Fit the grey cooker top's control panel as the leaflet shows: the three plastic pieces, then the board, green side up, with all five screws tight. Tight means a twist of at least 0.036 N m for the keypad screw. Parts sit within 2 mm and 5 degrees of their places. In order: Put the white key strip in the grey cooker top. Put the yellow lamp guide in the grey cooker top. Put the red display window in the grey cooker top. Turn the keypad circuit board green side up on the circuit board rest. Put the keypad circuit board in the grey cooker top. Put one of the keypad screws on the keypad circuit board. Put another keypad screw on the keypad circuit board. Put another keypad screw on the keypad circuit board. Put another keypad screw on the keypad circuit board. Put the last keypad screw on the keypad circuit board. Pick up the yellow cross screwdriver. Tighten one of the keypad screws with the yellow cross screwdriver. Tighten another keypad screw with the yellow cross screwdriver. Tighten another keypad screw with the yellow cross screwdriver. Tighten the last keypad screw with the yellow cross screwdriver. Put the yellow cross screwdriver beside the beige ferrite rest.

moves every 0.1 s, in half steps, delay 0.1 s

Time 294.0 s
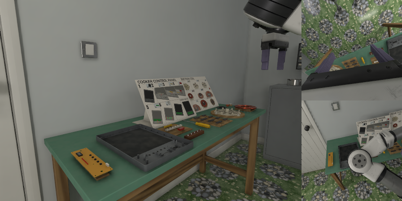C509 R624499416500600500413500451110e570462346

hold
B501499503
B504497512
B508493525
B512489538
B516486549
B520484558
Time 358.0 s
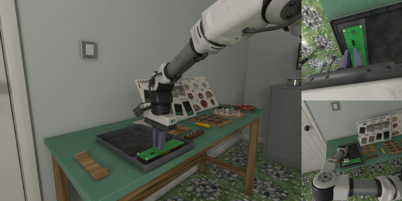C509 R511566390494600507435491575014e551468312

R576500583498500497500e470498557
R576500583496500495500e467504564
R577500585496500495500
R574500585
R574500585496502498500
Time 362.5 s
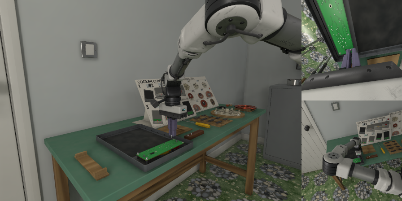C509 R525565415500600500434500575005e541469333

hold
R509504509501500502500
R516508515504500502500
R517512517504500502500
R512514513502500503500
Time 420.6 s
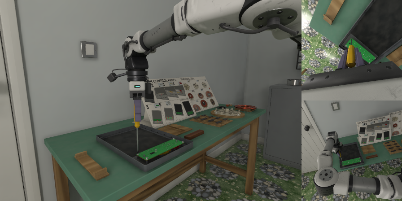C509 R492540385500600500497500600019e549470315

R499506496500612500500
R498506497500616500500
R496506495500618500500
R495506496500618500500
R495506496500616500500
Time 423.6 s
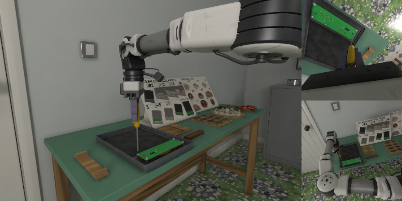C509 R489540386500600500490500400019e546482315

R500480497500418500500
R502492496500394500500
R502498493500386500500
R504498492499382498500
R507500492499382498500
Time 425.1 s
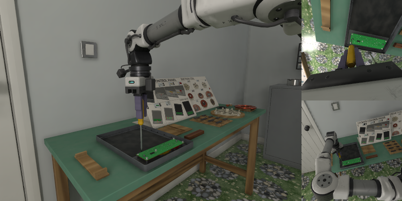C509 R495536381501600500531500595019e552469310

R508500497500382500500
R506500495499382498500
R506500495499382498500e504502495
R505500496500382500500e501510492
R502500496500382500500
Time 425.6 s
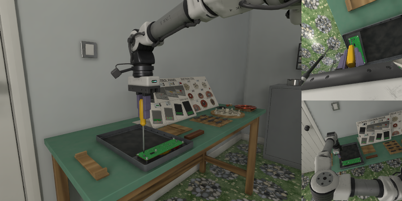C509 R497536380500600500433500574019e554464310

R499498496499382498500e500502497
R499498498499380498500
R497502500500388500500e500498503
R497500500500428500500
R500500500500472500500
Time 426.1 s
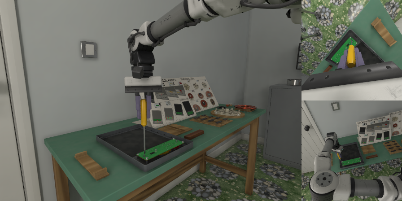C509 R497536379500600500402500482019e554463310

hold
hold
R505506496
R510510493
R508512494
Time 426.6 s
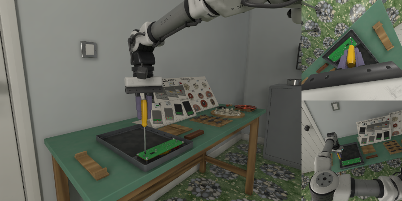C509 R497537378500600499403500477019e554463310

R503510498
R502510499
R500508500500506500500
R502508499500546500500
R504508499500588500500
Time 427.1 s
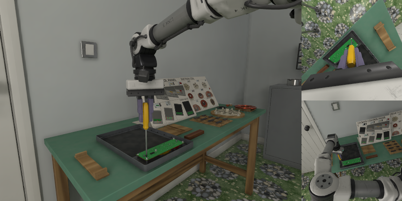C509 R498539378500600500402500481019e555464309

R504508499500612500500
R505508496500618500500
R504508495500618500500
R504508495500618500500
R501508494500618500500
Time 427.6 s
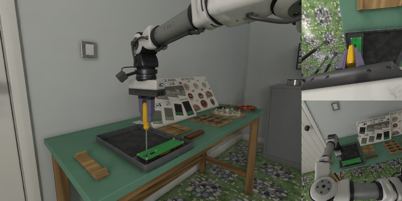C509 R499539378500600500430500572019e555469306

R501508494500618500500
R500508493500618500500
R500508493500618500500
R498508494500618500500
R498508494500618500500
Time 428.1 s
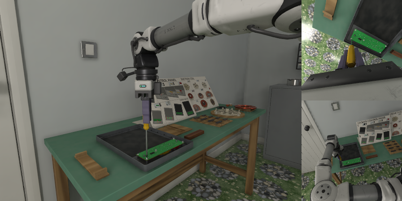C509 R499539376500600500527500596019e555474304

R496508495500618500500
R495508496500618500500
R495508496500618500500
R495508496500618500500
R494508499501618502500
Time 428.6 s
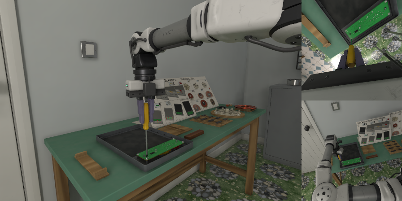C509 R499539376501600500597499525019e554479304

R494508499501620502500
R496508501498620501500
R495508504498618501500
R495508504500618500500
R497508502500618500500
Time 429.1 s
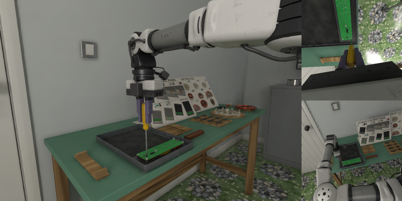C509 R497539376500600499570499429019e553482304

R498508504500618500500
R498508504500618500500
R501508504500618500500
R502508503500610500500
R501508502500572500500
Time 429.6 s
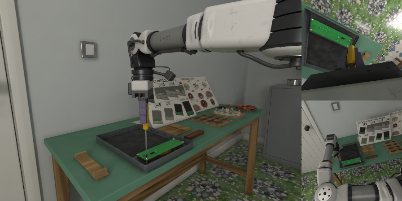C509 R497539377500600500474499403019e552484305

hold
R500508500499506498500
hold
R500506500
R500500497
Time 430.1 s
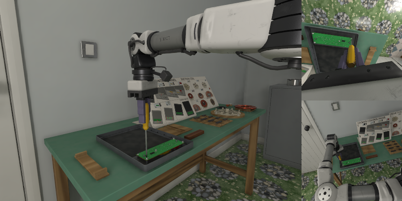C509 R497539377500600499454499411019e552485305

R500494497500492500500
R500492497500450500500
R498494497500406500500
R499498496500380500500
R501500494500376500500
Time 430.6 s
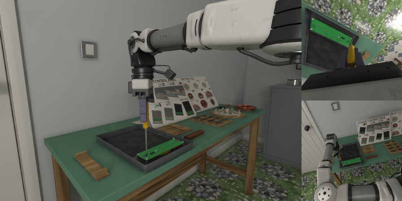C509 R497538377500600499496499400019e552483305

R502500496500376500500
R502500496502374499500
R504500495500374497500e503492498
R505500496499374498500
R504500499500376500500
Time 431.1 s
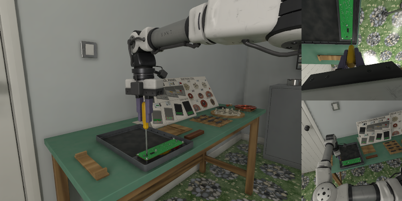C509 R498538375501600500588499453019e554480304

R506500501500376500500e505490496
R506500501500374500500
R504500502499374498500
R504500502499374498500
R504500502500374500500
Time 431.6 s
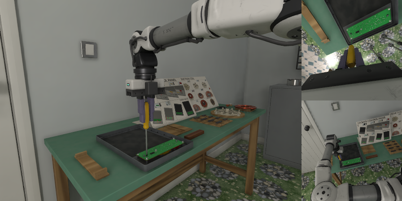C509 R499538376501600500581500559019e554477304

R504500505500374500500e501484504
R502498506500374500500
R499500506499374498500
R499500506499374498500
R499500506500376500500
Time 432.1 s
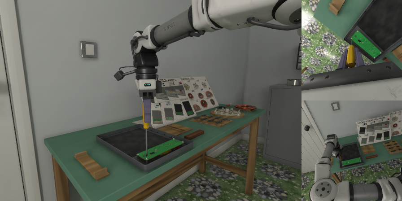C509 R499538377501600500481500598019e555471305

R498500504498376501500e500482507
R497500502499374498500
R495500504500382500500
R497504502500424500500
R500510500500478500500
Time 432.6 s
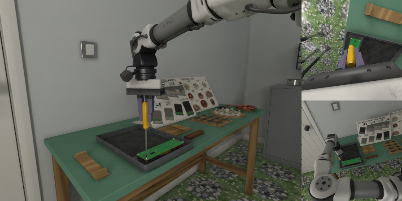C509 R499538378500600500405500532019e555466307

R502510499500544500500
R503506498500596500500
R502506496500622500500
R504506495500626500500
R502506493501626502500
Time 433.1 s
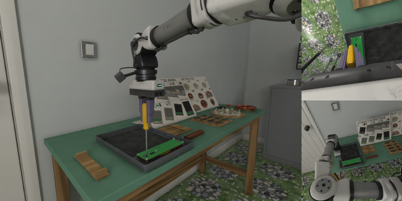C509 R499539377500600500440501580019e555468307

R501506494501628502500
R498506494500628500500
R498506494500628500500
R498506494500628500500
R496506495500628500500
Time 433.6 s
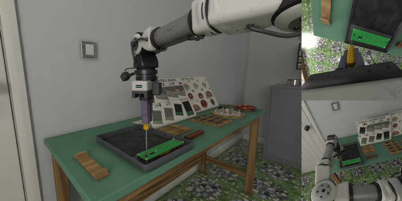C509 R499539376500600500546500589019e555474304

R495506496500628500500
R495506496500628500500
R495506496500628500500
R494506499500628500500
R496506501500628500500
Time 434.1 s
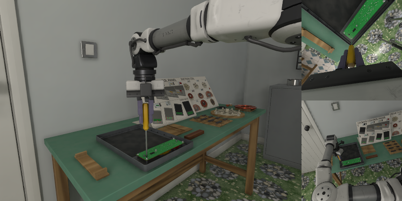C509 R498539376500600500600500497019e554479304

R496506501500628500500
R496506501500628500500
R497506502500628500500
R498506504500628500500
R498506504500628500500
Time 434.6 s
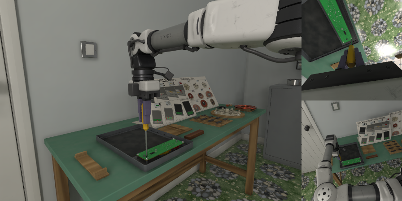C509 R497539376500600500541500409019e553482304

R501506504500626500500
R501506504500618500500
R501506502500578500500
R500506500500534500500
hold
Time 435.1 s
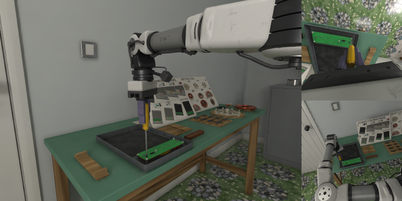C509 R497539377500600500455500411019e552485305

hold
R500500500
R499494498500492500500
R500492497500450500500
R499494496499404498500
R501498494499380498500
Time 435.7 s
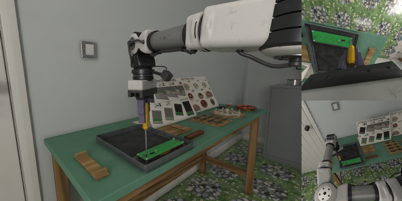C509 R497538377500600500466500406019e552484305

R499500496500376500500
R501500494500376500500
R504500495500376500500
R505500496499374498500e503492498
R503500498499374498500
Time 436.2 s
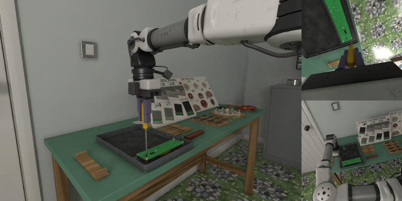C509 R497538376500600500568500426019e553480304

R504500499500374500500
R504500499500374500500
R506500501500374500500
R504500502500374500500
R504500502500376500500
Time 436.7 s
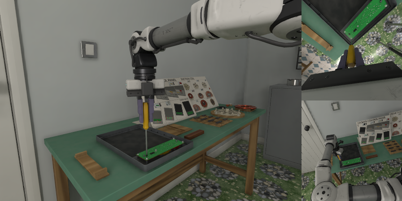C509 R499538375500600500596500529019e554476304

R505500504500376500500e503488500
R504498505499374498500
R501500504499374498500
R499500506500374500500
R499500506500374500500
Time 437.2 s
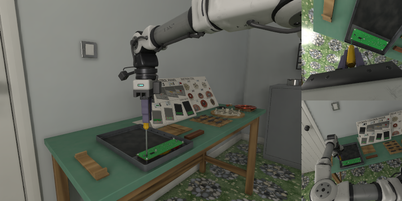C509 R499538376501600500515500599019e555472305

R499498506500374500500
R498500504499374498500
R496500505500374500500e500480510
R497500502500384500500
R498506501500424500500
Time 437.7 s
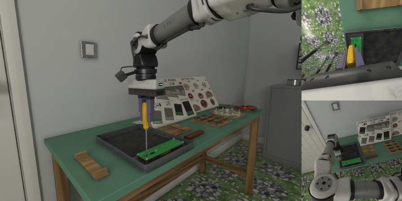C509 R499538378500600500417500557019e555465307

R500510500500478500500
R502510499500544500500
R503506498500596500500
R502506496500622500500
R504506495500628500500
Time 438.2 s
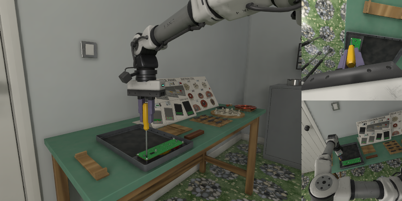C509 R499539378500600500417500556019e555466307

R501506494500628500500
R500506493500628500500
R500506493500628500500
R498506494500628500500
R498506494500628500500
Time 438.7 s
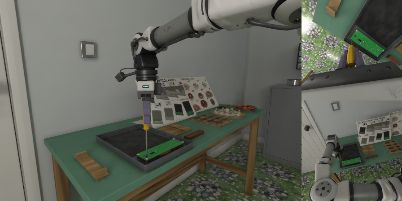C509 R499539377500600500514500599019e555472305

R496506495500628500500
R496506495500628500500
R495506496500628500500
R493506498500628500500
R494506499500628500500
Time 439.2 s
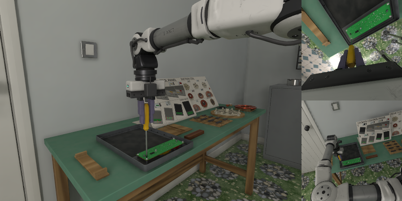C509 R499539376500600500595500530019e554477304

R496506501500628500500
R496506501500628500500
R497506502500628500500
R497506502500628500500
R498506504500628500500
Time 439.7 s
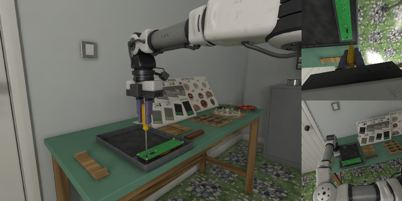C509 R497539376500600500569500427019e553481304

R498506504500628500500
R501506504500628500500
R501506504500620500500
R501506502500578500500
R500506500500532500500
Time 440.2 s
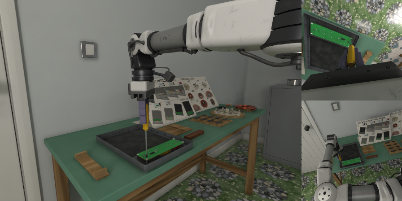C509 R497539377500600500466500406019e552484305

hold
hold
hold
R500500500
R500494500500492500500
R500492497499452498500
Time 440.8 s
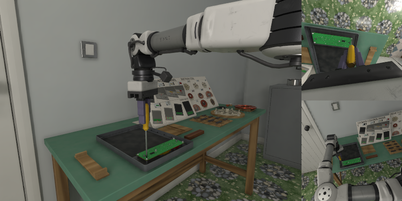C509 R497539377500600500454500411019e552484305

R499494496499406498500
R499498496500380500500
R499500496500374500500
R502500493500374500500
R502500493499376498500
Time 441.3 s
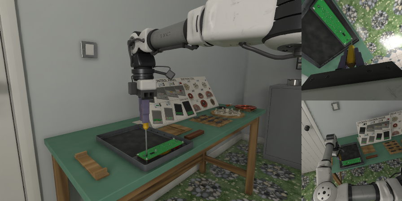C509 R497538376500600499540499408019e553481305

R503500498500376500500
R503500498500374500500e503492498
R506500498500374500500
R504500499500374500500
R506500501500374500500
